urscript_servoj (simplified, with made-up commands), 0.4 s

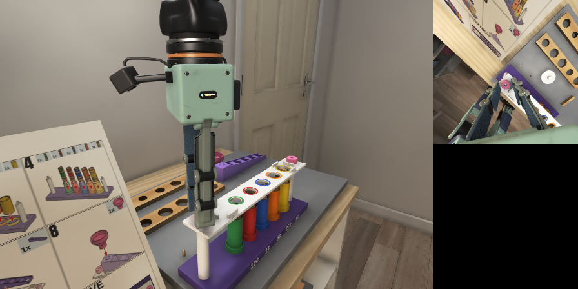R joints -71 27 -52 113 27 54 124, 407 213 162, -1 1 -100, 88 -48 -1, 32. Torso joints 341. Base. Camera 193 414 345, 64 -70 -32, -74 -67 -1
servoj([-1.2422, 0.4697, -0.9054, 1.9642, 0.4766, 0.9355, 2.1697])
rq_move(196)
set_torso([0.341])
set_base([0.000, 0.000, 0.0000])

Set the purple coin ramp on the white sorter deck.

servoj([-1.1008, 0.4180, -0.8583, 1.9250, 0.3934, 0.9803, 1.8231])
